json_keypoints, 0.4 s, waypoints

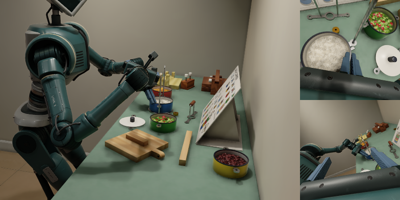R 395 -196 291, 12 99 -7, 93 -14 -34, 110. L 462 86 60, 41 -47 -78, -75 -66 0, 5. Base. Camera 348 -1437 590, 6 94 -32, 100 -5 4
{"right": {"points": [380.9, -314.5, 299.5, 335.0, -186.7, 313.3, 455.9, -204.7, 268.9]}, "left": {"points": [412.9, 141.9, 154.1, 453.1, 77.4, 60.5, 471.6, 93.6, 60.4]}, "base": [0.0, 0.0, 0.000]}

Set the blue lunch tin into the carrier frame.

{"right": {"points": [380.7, -314.6, 299.7, 334.8, -186.8, 313.5, 455.7, -204.7, 269.2]}, "left": {"points": [412.8, 141.9, 154.1, 448.5, 73.4, 60.4, 476.1, 97.6, 60.4]}, "base": [-0.1, 0.1, 0.000]}
